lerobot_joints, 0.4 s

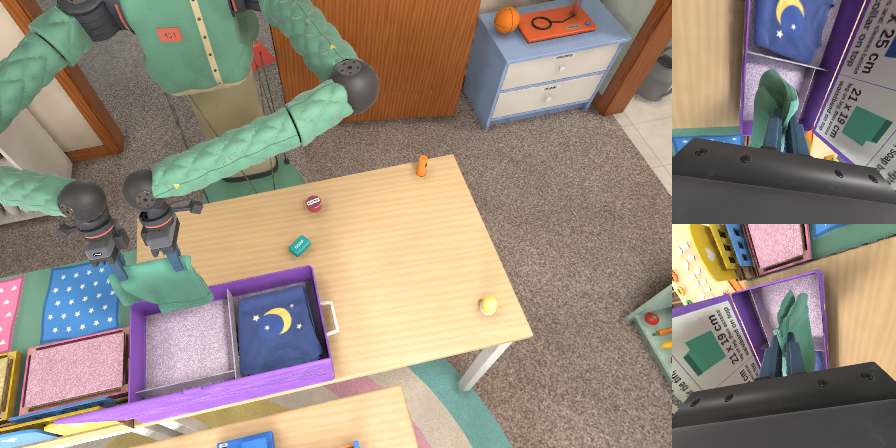R joints 77 48 -73 109 -115 88 148, 824 -213 1079, 37 0 -93, -93 0 -37, 8. L joints 95 20 -96 98 72 -81 -10, 828 -83 1079, 37 1 -93, 93 0 37, 8. Torso joints 729. Base. Camera 1391 236 2048, -52 6 -85, 20 98 -5
{"right_j1.pos": 77.1, "right_j2.pos": 47.7, "right_j3.pos": -73.3, "right_j4.pos": 109.3, "right_j5.pos": -115.3, "right_j6.pos": 87.8, "right_j7.pos": 148.4, "right_grip.pos": 7, "left_j1.pos": 94.7, "left_j2.pos": 20.2, "left_j3.pos": -95.6, "left_j4.pos": 97.7, "left_j5.pos": 71.6, "left_j6.pos": -81.3, "left_j7.pos": -10.1, "left_grip.pos": 7, "t1.pos": 729.2, "forward.pos": 0.0, "left.pos": 0.0, "turn_left.pos": 0.0}

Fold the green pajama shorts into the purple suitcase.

{"right_j1.pos": 77.7, "right_j2.pos": 42.2, "right_j3.pos": -73.9, "right_j4.pos": 96.6, "right_j5.pos": -117.8, "right_j6.pos": 83.6, "right_j7.pos": 142.1, "right_grip.pos": 5, "left_j1.pos": 93.6, "left_j2.pos": 17.0, "left_j3.pos": -96.4, "left_j4.pos": 85.0, "left_j5.pos": 70.3, "left_j6.pos": -76.2, "left_j7.pos": -18.1, "left_grip.pos": 4, "t1.pos": 729.9, "forward.pos": 0.1, "left.pos": 0.0, "turn_left.pos": 0.0}
